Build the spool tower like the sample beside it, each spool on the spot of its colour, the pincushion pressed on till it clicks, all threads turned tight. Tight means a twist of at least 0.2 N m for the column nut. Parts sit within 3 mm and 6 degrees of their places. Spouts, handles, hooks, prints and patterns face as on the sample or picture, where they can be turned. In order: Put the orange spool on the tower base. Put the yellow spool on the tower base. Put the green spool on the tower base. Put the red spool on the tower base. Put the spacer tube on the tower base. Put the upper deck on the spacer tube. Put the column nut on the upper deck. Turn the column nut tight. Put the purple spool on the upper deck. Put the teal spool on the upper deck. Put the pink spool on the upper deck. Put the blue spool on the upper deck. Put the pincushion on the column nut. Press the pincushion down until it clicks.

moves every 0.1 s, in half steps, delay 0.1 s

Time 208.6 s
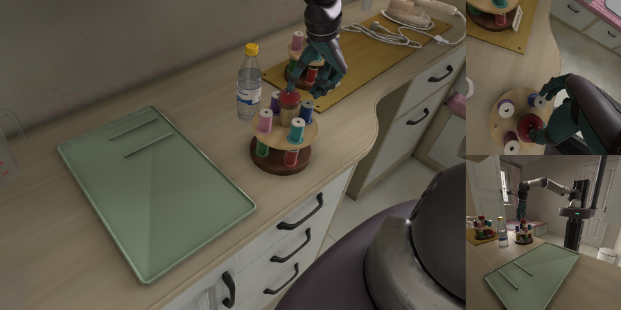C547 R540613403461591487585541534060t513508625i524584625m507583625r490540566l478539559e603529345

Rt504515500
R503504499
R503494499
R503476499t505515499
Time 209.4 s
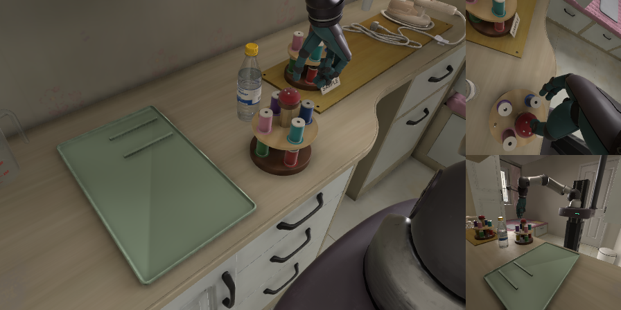C547 R541604404463592487586539534051t518520625i524586625m507586625r490540566l478539559e602524343

R506418427e521450442
R507440411t499486497i500507499e526454435
R508460415e524464441
R506474432e519476454
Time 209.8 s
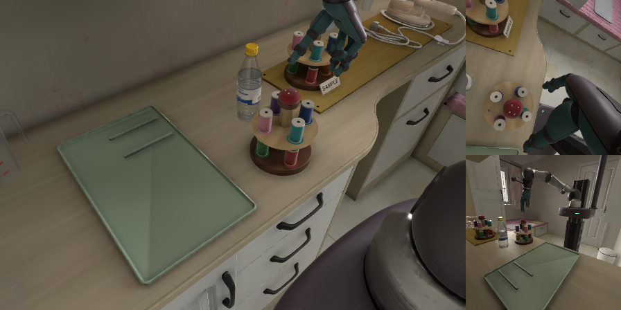C547 R542591393464592488586538534096t515489623i524604625m507606625r490540566l478539559e605516335

R505486459
R501494479
hold
hold
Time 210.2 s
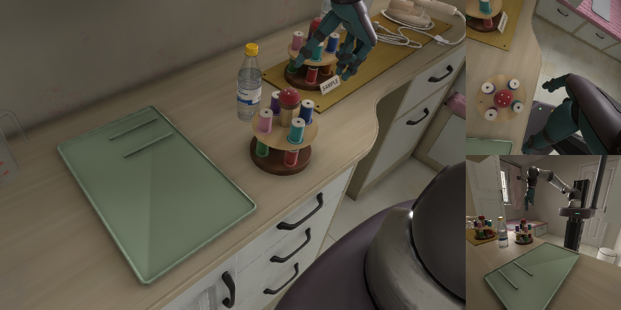C547 R542589386464592487586538534096t515488623i524604625m507606625r490540566l478539559e607513329

hold
hold
hold
hold
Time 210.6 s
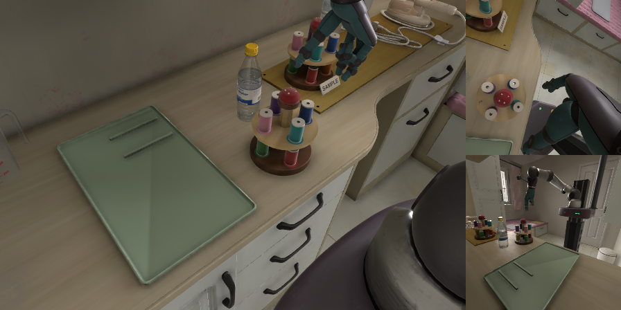C547 R542589386464592487586539534096t515488623i524604625m507606625r490540566l478539559e607513329

hold
hold
hold
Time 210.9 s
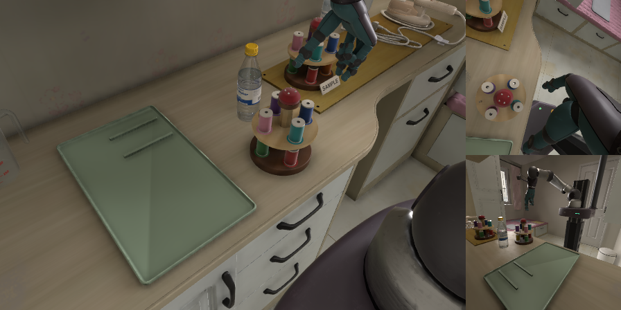C547 R542589386464592487586539534096t515488623i524604625m507606625r490540566l478539559e607513329

hold
hold
hold
hold
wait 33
done
